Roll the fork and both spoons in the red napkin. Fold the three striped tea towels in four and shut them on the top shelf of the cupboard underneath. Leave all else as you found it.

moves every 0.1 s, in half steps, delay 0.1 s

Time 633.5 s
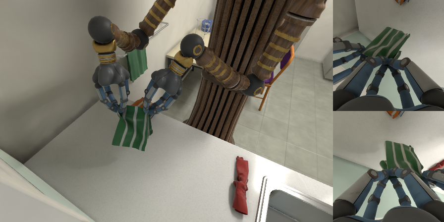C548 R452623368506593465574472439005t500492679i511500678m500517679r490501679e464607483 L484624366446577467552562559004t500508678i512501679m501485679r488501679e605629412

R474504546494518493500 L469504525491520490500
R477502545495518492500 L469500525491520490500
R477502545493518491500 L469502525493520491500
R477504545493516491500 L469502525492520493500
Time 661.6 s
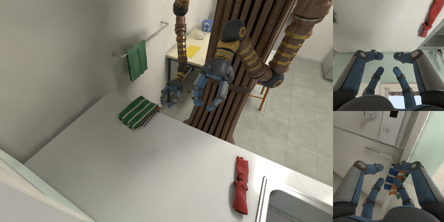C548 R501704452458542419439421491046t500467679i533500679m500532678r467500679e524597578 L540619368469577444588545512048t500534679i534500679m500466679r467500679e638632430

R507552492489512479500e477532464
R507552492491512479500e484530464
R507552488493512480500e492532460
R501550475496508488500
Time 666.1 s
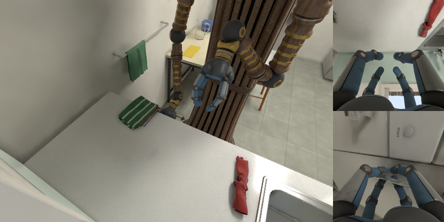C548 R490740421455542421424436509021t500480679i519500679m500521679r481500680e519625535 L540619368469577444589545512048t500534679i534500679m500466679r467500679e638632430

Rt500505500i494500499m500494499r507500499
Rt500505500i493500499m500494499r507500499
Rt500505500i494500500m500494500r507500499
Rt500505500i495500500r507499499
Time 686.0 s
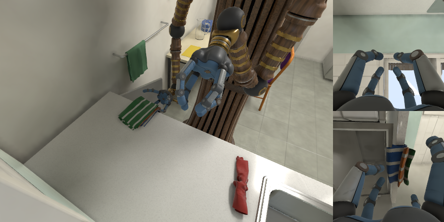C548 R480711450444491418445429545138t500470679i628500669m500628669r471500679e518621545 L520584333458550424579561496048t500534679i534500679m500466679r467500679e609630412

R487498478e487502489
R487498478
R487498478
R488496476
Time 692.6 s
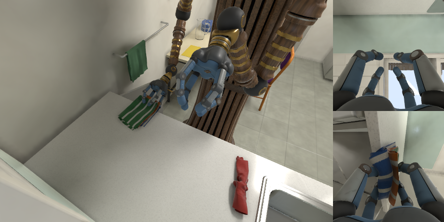C548 R472691438447534422428434520029t500478679i528500679m501527679r479500680e529603572 L520584333458550424579561496048t500534679i534500679m500466679r467500679e609630412

Rt500505500i494500499m499494499r507500499
R501498498t500505500i493500499m499493499r508500499
Rt500506500i493500499m499492499r504500498
Rt500506499i493499499
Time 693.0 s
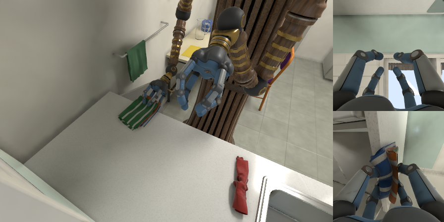C548 R472691438447534422428434520022t500482680i525501680m501524680r481499681e529603572 L520584333458550424579561496048t500534679i534500679m500466679r467500679e609630412

Rt500503499i492499499
Rt500503498i496499498r506501497
Rt500508496i488499494m499487494r514501494
Rt500514493i481499489m499479489r521501489
Rt500517491i476499486m498474485r526501485
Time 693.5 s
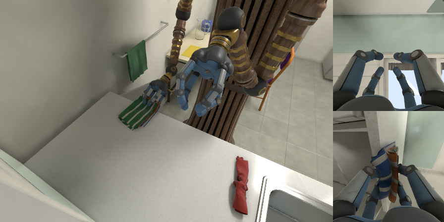C548 R472691438447534422428434520017t500484680i523501680m502521681r481499681e529603572 L520584333458550424579561496048t500534679i534500679m500466679r467500679e609630412

Rt500516491
hold
Rt500513493i481498490m498481489r522501488
Rt500509495i487498494m498487493r516501492
Rt500507496i489498495m498489494r514501493
hold
Rt500509495i487498493m497486492r516501492
Rt500508496i489498494m497488494r514501493
hold
R502492501
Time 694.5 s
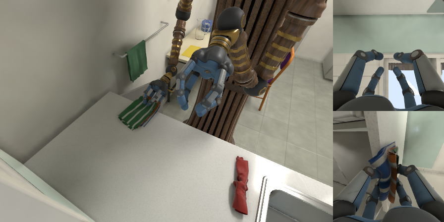C548 R472691438447534422428434520014t500485679i522502679m503519680r482499680e529603572 L520584333458550424579561496048t500534679i534500679m500466679r467500679e609630412

R502484501497500501500
R504476501494500504500
R505470504493500506500
R505468504493500506500i488498494m497487493
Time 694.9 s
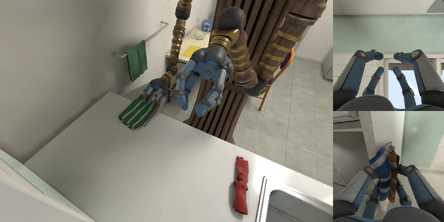C548 R472687438446531421429433522014t500485679i522502679m503519680r482499680e529602573 L520584333458550424579561496048t500534679i534500679m500466679r467500679e609630412

R503466503494500504500t500509495i487498494r515501492e485486511
R506466502494500504500r516501492e485486511
R505466504493500506500t500510495i486498493m497485492r517501491e491488512
R505466504493500506500t500511494i484498492m497483491r519501490e496490511
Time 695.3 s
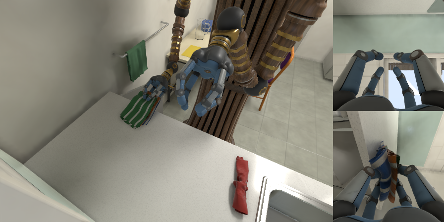C548 R472681439446527421431432524014t500485679i522502679m503519680r482499680e527599576 L520584333458550424579561496048t500534679i534500679m500466679r467500679e610630412

R503466503492502503500t500513493i482498490m497481489r521501488e496490509
R503466503492502503500t500514492i480498489m497479488r523501487e495490509
R505466504493500506500t500515492i478498488m497477487r525501486
R505466504493500506500
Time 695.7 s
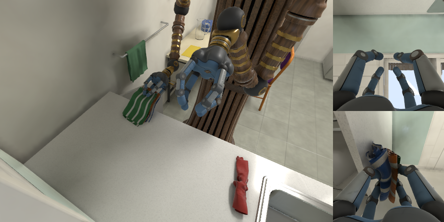C548 R473673440444520420434431529013t500486679i522502679m503518679r482500680e526597578 L520584333458550424579561496048t500534679i534500679m500466679r467500679e609630412

R505468504494500504500m497478487
R504470501494502504500t500515491
R504474501494502504500
R504482501
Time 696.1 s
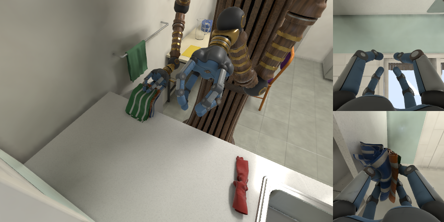C548 R473666440443516419436430532012t500486679i522502679m503518679r483500680e527595580 L520584333458550424579561496048t500534679i534500679m500466679r467500679e609630412

R504488501
R504492501
R504496501497500501500
hold
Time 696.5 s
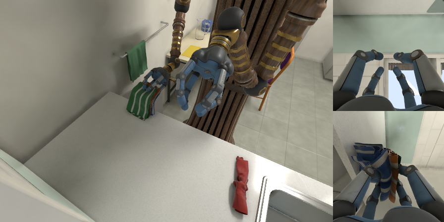C548 R473664441443515419436430533012t500486679i522502679m503518680r483500680e527594581 L520584333458550424579561496048t500534679i534500679m500466679r467500679e609630412

hold
hold
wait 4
R502492501
R504484501e502492507
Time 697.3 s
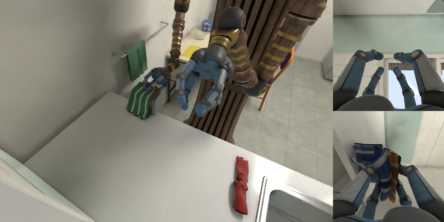C548 R473664441443514419437430533012t500486679i522502679m503518680r483500680e526594581 L520584333458550424579561496048t500534679i534500679m500466679r467500679e609630412

R504476501e505490508
R503472503e511488511
R503468503500502500500e513488511
R503468503
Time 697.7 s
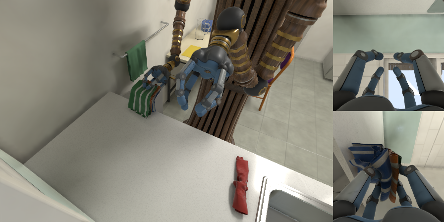C548 R473660441443514419437430533012t500486679i522502679m503518680r483500680e528592583 L520584333458550424579561496048t500534679i534500679m500466679r467500679e609630412

R504468501
R503468503
R503468503
R503468503
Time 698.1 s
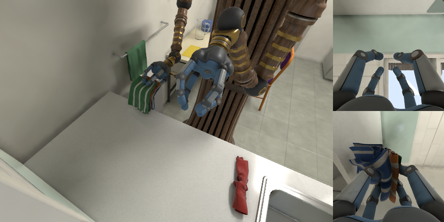C548 R473653441442514420437430533012t500486679i522502679m503518680r483500680e532589585 L520584333458550424579561496048t500534679i534500679m500466679r467500679e609630412

R503472503499502502500
R504476501
R504482501e502494505
R504488501e496494505
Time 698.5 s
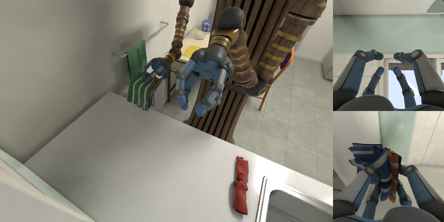C548 R473647442441514420437430534012t500486679i522502679m503518680r483500680e536587586 L520584333458550424579561496048t500534679i534500679m500466679r467500679e609630412

R504494501e497496501
Re500498500
hold
hold
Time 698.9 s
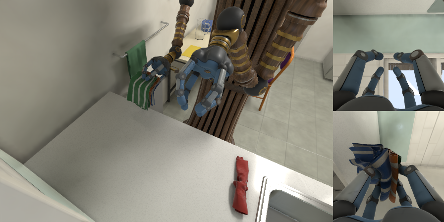C548 R473646442441514420437430534012t500486679i522502679m503518680r483500680e535586587 L520584333458550424579561496048t500534679i534500679m500466679r467500679e609630412

hold
hold
hold
hold
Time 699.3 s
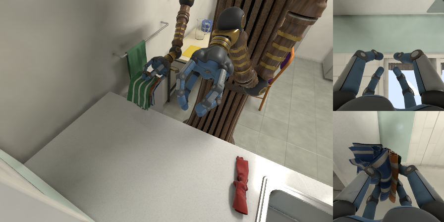C548 R473646442441514420437430534012t500486679i522502679m503518680r483500680e536586587 L520584333458550424579561496048t500534679i534500679m500466679r467500679e610630412

hold
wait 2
R505500508
R511504517500502500500
R515508527501502498500
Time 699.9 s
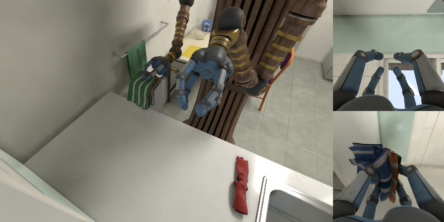C548 R473646442441514420437430534012t500486679i522502679m503518680r483500680e535586587 L520584333458550424579561496048t500534679i534500679m500466679r467500679e610630412

R517512534501504498500e495478518
R517512539
R517512539502504501500
R518514537
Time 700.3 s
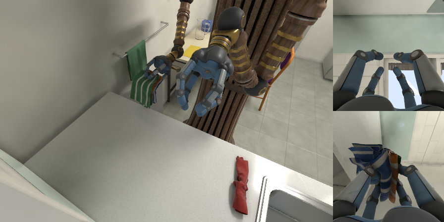C548 R476649450440515422437430535012t500486679i522502679m504518680r483500680e535582590 L520584333458550424579561496048t500534679i534500679m500466679r467500679e609630412

R518518537501504498500
R516518536
R517516534500504500500e495486509
R516516532502502501500
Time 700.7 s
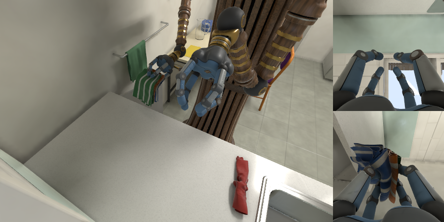C548 R479653458438516423437431536012t500486679i522502679m504518679r483500680e535577593 L520584333458550424579561496048t500534679i534500679m500466679r467500679e609630412

R513514528502502501500
R510508519500502500500
R506506511
R504502506
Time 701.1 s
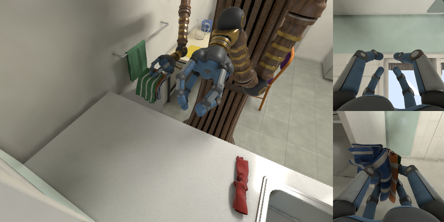C548 R481656464437517424438430536012t500486679i522502679m504518679r483500680e535575594 L520584333458550424579561496048t500534679i534500679m500466679r467500679e609630412

hold
hold
hold
hold
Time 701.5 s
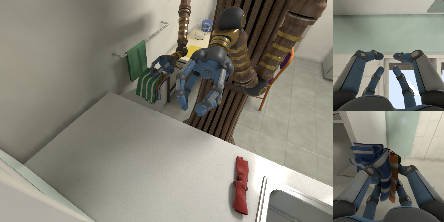C548 R482656465437517425438430536012t500486679i522502679m504518679r483500680e535575594 L520584333458550424579561496048t500534679i534500679m500466679r467500679e609630412

hold
hold
hold
hold
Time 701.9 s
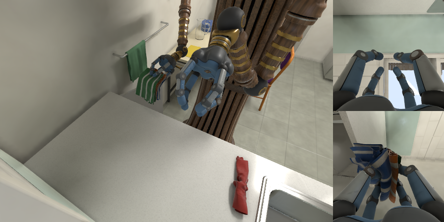C548 R482656465437517425438430536012t500486679i522502679m504518679r483500680e535575594 L520584333458550424579561496048t500534679i534500679m500466679r467500679e609630412

hold
hold
hold
hold
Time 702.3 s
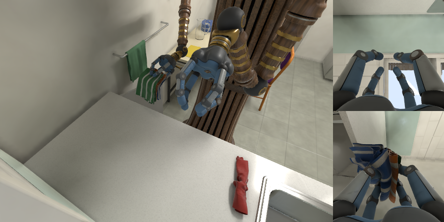C548 R482656465437517425438430536012t500486679i522502679m504518679r483500680e535575594 L520584333458550424579561496048t500534679i534500679m500466679r467500679e609630412

hold
hold
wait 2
R502502501 L504502500
R502506501e502508501 L504508500e498508499
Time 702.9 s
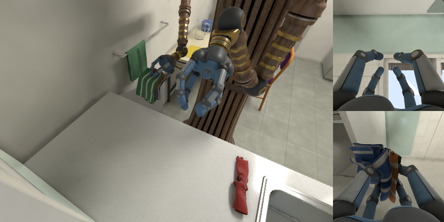C548 R482656465437517425438430536012t500486679i522502679m504518679r483500680e535575594 L520584333458550424579561496048t500534679i534500679m500466679r467500679e609630412

R503512499e502514501 L503514499e496516499
R504520500e502522501 L502520501e496522499
R504526500e500528500 L504526501e498528499
R502534501e499534502 L504534501e498536499
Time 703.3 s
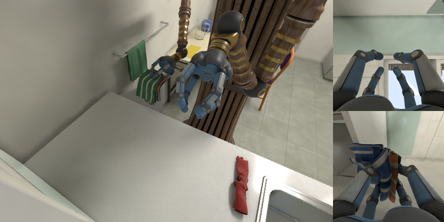C548 R482659465437517425438430536012t500486679i522502679m504518679r483500680e535578594 L520587333458550424579561496048t500534679i534500679m500466679r467500679e609633412

R502540501e498540499 L504540500e500540500
R502546501e498544499 L503546499e503542503
R503550499e497548497 L502552501e509544505
R503546499e499546497 L504548501e505544504
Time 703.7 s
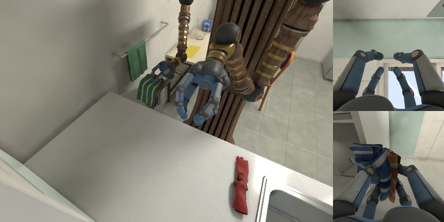C548 R482667465437517425438430536012t500486679i522502679m504518679r483500680e535587594 L520595333458550424579561496048t500534679i534500679m500466679r467500679e610642412

R503542499e500544500 L504544500e502542501
R504540500e500540500 L502540501e498542499
R502540501e500540500 L503540499e498540499
R502536501e499538502 L504538500e496540499
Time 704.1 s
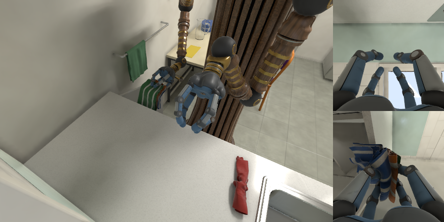C548 R482679465437517425438430536012t500486679i522502679m504518679r483500680e535597594 L520607333458550424579561496048t500534679i534500679m500466679r467500679e611651413

R503536499e499540502 L504538501e496542499
R503540499e500542500 L502540501e498542499
R502542501e500542500 L503542499e500542500
R502540501e500540500 L504542500e498542499
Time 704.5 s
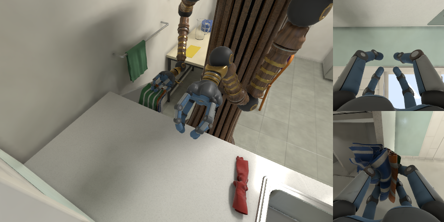C548 R482687465437517425438430536012t500486679i522502679m504518679r483500680e535606594 L520614333458550424579561496048t500534679i534500679m500466679r467500679e611661413

R504540500e500542500 L504542501e498542499
R503540499e500540500 L504540501e498542499
R502542501e498542499 L503542499e500542500
R502540501e500540500 L503540499e498542499
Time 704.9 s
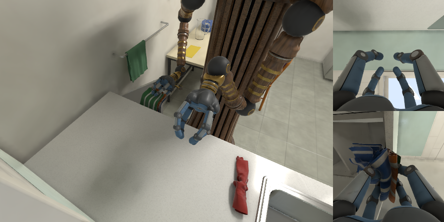C548 R482697465437517425438430536012t500486679i522502679m504518679r483500680e535615594 L520625333458550424579561496048t500534679i534500679m500466679r467500679e611670413

R503542499e500542500 L503542499e500542500
R502540501e500540500 L504540501e500542500
R502538501e499538502 L504540501e498540499
R502538501e500540500 L502540501e498540499
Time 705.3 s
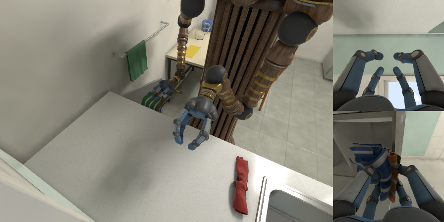C548 R482706465437517425438430536012t500486679i522502679m504518679r483500680e535625594 L520633333458550424579561496048t500534679i534500679m500466679r467500679e611679413

R503538499e500540500 L503540499e498540499
R503540499e498542499 L504542500e500540500
R502538501e499540502 L504538501e498540499
R502540501e500540500 L502538501e498540499
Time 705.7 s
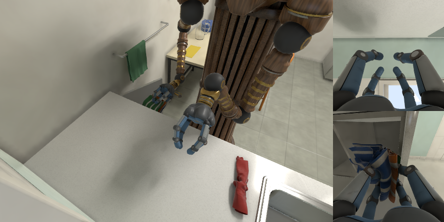C548 R482716465437517425438430536012t500486679i522502679m504518679r483500680e535633594 L520643333458550424579561496048t500534679i534500679m500466679r467500679e611688413

R502540501e500540500 L503540499e498540499
R503540499e498542499 L503542499e498542499
R503538499e499540502 L502540501e497542497
R502540501e500540500 L504540501e499542497
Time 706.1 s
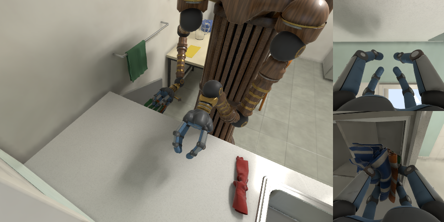C548 R482724465437517425438430536012t500486679i522502679m504518679r483500680e535643594 L520651333458550424579561496048t500534679i534500679m500466679r467500679e611697413

R502540501e500540500 L504540500e498542499
R503540499e500542500 L503542499e500542500
R503540499e500542500 L503542499e498542499
R502542501e498542499 L503542499e500542500
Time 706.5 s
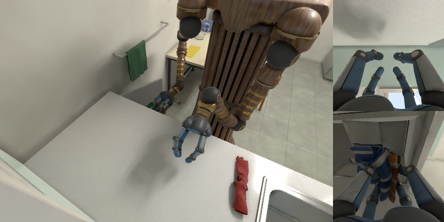C548 R482734465437517425438430536012t500486679i522502679m504518679r483500680e535652594 L520662333458550424579561496048t500534679i534500679m500466679r467500679e611706413

R502540501e497540501 L502540501e498540499
R502536501e499538502 L504536501e494540498
R502530501e502534505 L504530501e489540494
R502522501e503528503 L502524501e489532494
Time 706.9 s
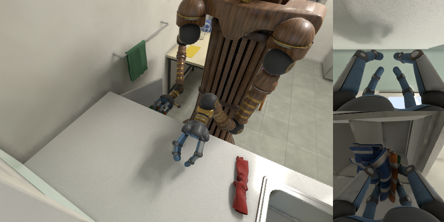C548 R482742465437517425438430536012t500486679i522502679m504518679r483500680e535661594 L520670333458550424579561496048t500534679i534500679m500466679r467500679e610716413

R503514499e499518502 L503516499e494520498
R502510501e498510499 L503510499e498510499
Re498504499
hold
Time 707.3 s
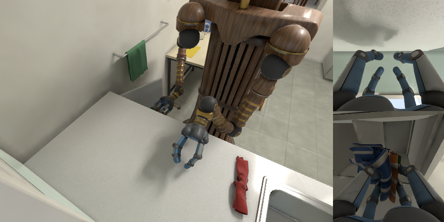C548 R482747465437517425438430536012t500486679i522502679m504518679r483500680e535665595 L520674333458550424579561496048t500534679i534500679m500466679r467500679e609721412

hold
hold
hold
hold
